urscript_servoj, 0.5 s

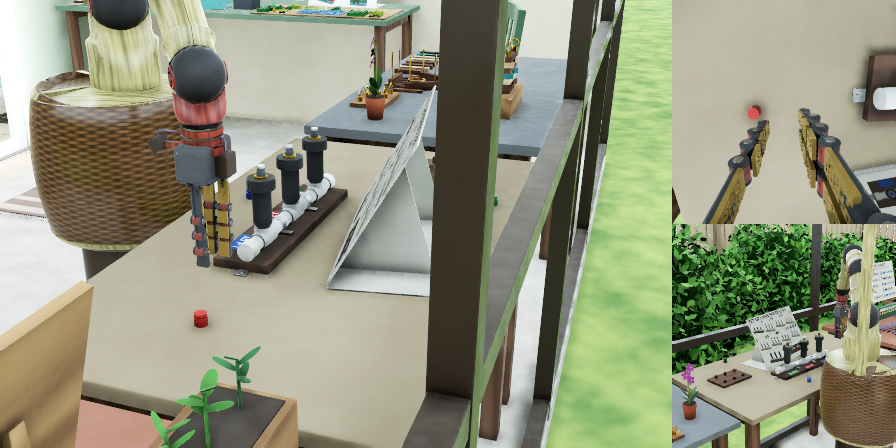R joints 62 42 26 63 0 50 -47, 363 -629 110, -1 1 -100, 27 96 1, 36. Torso joints 278. Base. Camera 667 -1770 633, -8 92 -38, 100 9 -1
servoj([1.0847, 0.7298, 0.4465, 1.0999, 0.0015, 0.8753, -0.8150])
rq_move(186)
set_torso([0.278])
set_base([0.000, 0.000, 0.0000])

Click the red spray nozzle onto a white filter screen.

servoj([1.1260, 0.9035, 0.4001, 0.9493, -0.0033, 0.8869, -0.8537])
set_base([0.000, 0.000, 0.0001])
